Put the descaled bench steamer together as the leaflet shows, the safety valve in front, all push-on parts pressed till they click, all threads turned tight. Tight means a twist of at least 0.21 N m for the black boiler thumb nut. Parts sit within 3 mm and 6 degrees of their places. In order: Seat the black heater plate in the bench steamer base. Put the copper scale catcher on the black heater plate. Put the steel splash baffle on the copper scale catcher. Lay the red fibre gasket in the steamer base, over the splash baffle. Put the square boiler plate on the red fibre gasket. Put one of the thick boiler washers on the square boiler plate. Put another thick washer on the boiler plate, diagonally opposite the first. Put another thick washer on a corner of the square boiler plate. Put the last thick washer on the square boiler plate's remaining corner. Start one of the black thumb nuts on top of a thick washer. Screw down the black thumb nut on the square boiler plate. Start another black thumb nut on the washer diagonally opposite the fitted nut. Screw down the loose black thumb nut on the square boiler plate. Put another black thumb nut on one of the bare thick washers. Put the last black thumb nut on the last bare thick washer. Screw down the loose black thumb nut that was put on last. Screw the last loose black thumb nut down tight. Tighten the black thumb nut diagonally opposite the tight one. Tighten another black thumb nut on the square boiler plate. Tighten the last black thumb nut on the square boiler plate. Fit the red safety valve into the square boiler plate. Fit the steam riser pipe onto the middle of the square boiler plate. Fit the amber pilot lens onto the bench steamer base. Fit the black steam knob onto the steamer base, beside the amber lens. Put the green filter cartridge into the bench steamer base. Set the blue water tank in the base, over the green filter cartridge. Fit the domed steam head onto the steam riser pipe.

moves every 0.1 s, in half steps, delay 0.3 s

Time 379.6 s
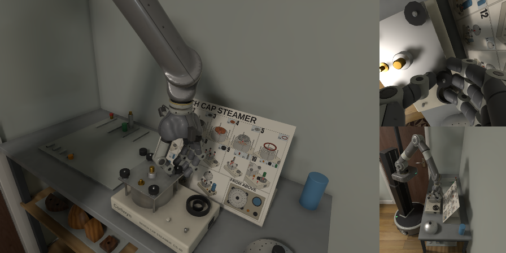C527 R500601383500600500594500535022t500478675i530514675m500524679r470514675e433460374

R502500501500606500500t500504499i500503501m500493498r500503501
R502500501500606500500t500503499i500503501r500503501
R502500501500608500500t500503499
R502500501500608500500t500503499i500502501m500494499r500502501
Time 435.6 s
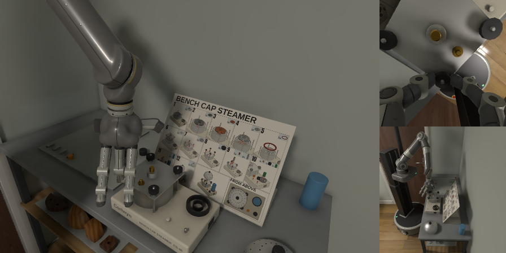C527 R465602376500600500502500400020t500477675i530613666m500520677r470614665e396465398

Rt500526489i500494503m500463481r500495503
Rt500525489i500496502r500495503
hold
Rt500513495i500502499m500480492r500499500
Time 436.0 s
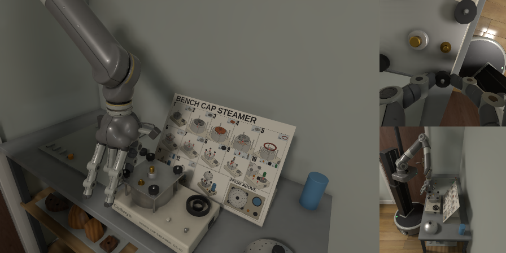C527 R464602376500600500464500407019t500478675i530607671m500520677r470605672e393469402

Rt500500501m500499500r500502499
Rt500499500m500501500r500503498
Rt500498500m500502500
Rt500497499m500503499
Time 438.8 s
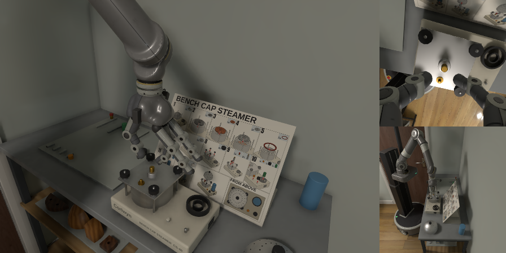C527 R483589380500600500597500478035t500470676i530625657m500528678r470625657e412452378

R532498506500420500500
R530500505500418500500
R532502506501418498500
R532502506501422498500
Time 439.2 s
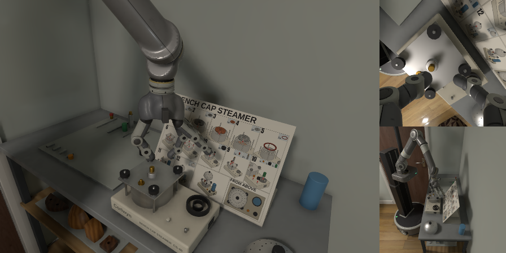C527 R490589381500600500592500539035t500470676i530625657m500528678r470625657e419452373

R527504505500426500500e528508490
R524508505500434500500e526510494
R522512506500446500500e525510493
R516516503501458498500e522510493
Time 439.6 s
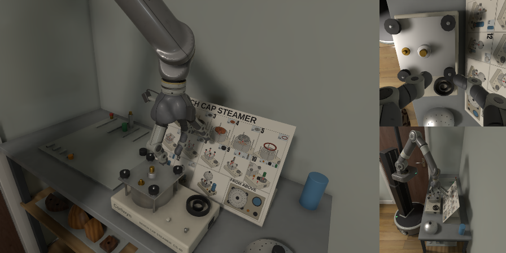C527 R497589383500600500553500585035t500470676i530625657m500528678r470625657e426453369

R510518501501472498500
R504514501500484500500
R502508501
hold
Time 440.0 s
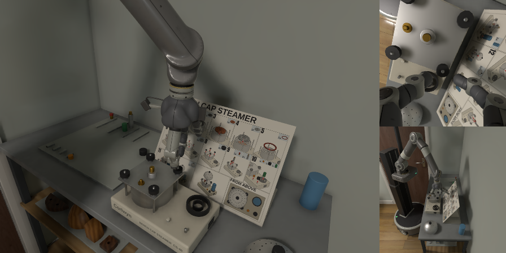C527 R500593383500600500522500598035t500470676i530625657m500528678r470625657e431455368

hold
hold
R500510500500502500500
R500522500
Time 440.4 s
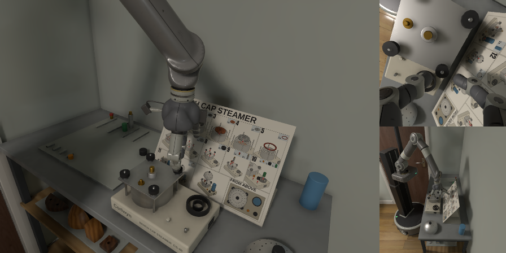C527 R501594384500600500519500598035t500470676i530625657m500528678r470625657e431456368

R501530498
R500530500
R500522500
R500512500
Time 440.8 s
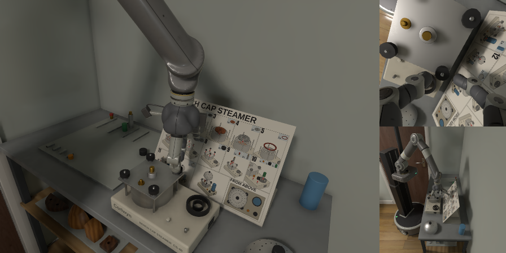C527 R501598383500600500520500598035t500470676i530625657m500528678r470625657e434458369

hold
hold
hold
Rt500505500m500493500
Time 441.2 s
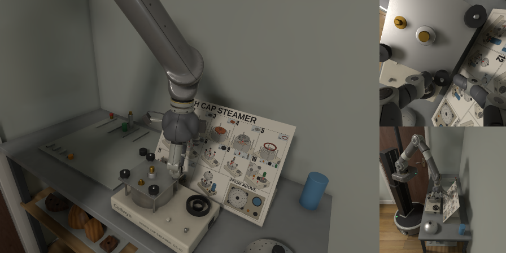C527 R501601384500600500520500598035t500470676i530625657m500528678r470625657e435459370

Rm500490500
Rm500496500
Rt500505500m500496500
Rt500501500m500499500
Rt500511496i500498502m500482493r500497503
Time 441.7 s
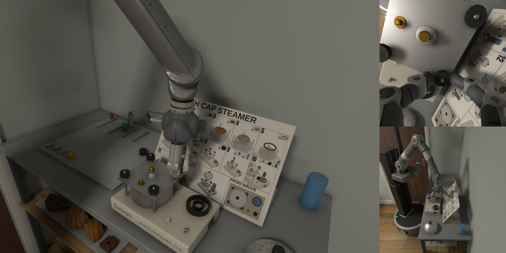C527 R501601384500600500520500598024t500475676i530625657m500522678r470625657e435459370

Rt500522491i500494505m500465483r500493506
Rt500529486i500492507m500457475r500493506
Rt500528487i500492506m500459477r500492506
R498500499i500492506r500492506
R500500500500520500500i500492506m500459478r500492506
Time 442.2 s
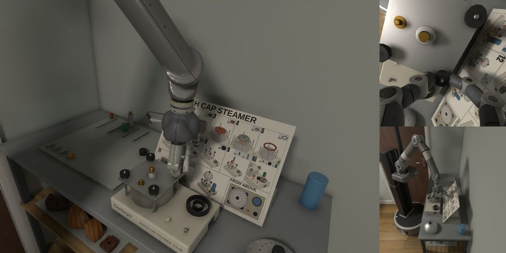C527 R501601384500600500520500598019t500477675i530620661m500519677r470619662e435459370

R500500500500554500500t500527488i500492505r500492505
R500498500500576500500i500492505r500492505
R500500500500582500500i500494504m500460478r500493504e483510535
R500500500500582500500i500493504r500492504
